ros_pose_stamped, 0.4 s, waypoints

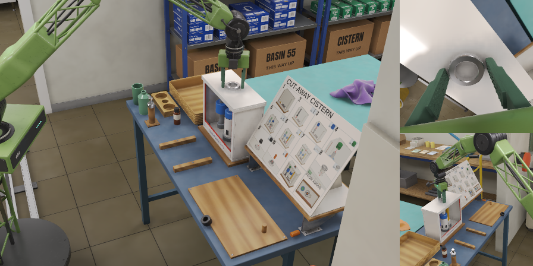R 943 231 1043, 0 0 -100, 100 -3 0, 63. Base. Camera 961 -1389 1908, -7 83 -56, 100 9 0
pose: {position: {x: 0.9428, y: 0.2311, z: 1.0427}, orientation: {x: -0.717, y: -0.698, z: -0.002, w: 0.000}}
gripper: {position: 0.0626}
base: {forward: 0.0000, left: 0.0000, turn_left: 0.000}

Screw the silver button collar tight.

pose: {position: {x: 0.9428, y: 0.2311, z: 1.0433}, orientation: {x: -0.506, y: -0.863, z: -0.001, w: 0.001}}
base: {forward: -0.0001, left: 0.0001, turn_left: 0.000}
